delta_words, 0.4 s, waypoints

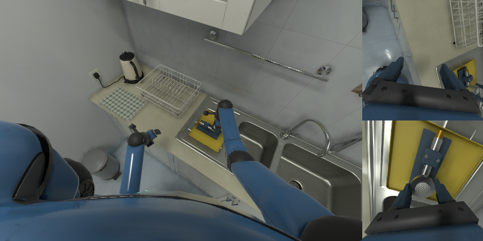R 231 821 469, 0 100 0, 8 0 100, 57. L -175 774 377, 9 86 50, 82 -35 45, 94. Base. Camera 1757, 0 84 54, 100 0 0

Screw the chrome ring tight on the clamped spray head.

R right 0 cw 43 close 5 L right 0 B500500500
